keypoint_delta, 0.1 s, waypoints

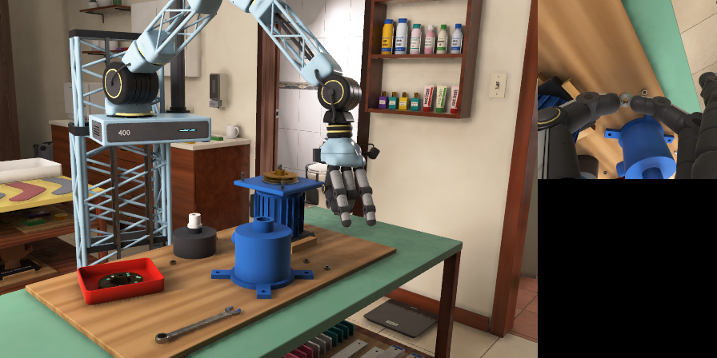R 174 311 1122, 4 99 -12, 26 -12 -96, 12, tips 0 -21 158, 30 100 174, 0 14 160, -30 105 172. Base. Camera 1240, 0 21 98, 100 -2 0

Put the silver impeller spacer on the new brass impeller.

R484459510503499490499502513t500502499i500497501m500494497r500502499 B500500500
